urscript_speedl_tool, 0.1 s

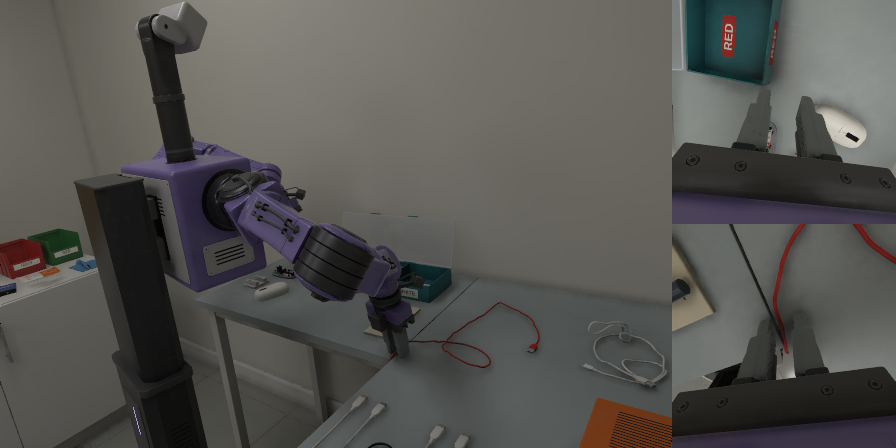R 75 556 925, 13 99 11, 64 0 -77, 21. L -166 412 1380, 31 95 0, -61 20 -76, 29. Base. Camera 573, -3 26 96, 99 12 0

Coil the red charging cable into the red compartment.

speedl(in_tool([0.000, 0.000, 0.000, 0.00, 0.00, 0.00]), a=5) # right
rq_move(255) # right
speedl(in_tool([0.000, 0.000, 0.000, 0.00, 0.00, 0.00]), a=5) # left
rq_move(177) # left
set_base([0.000, 0.000, 0.00])
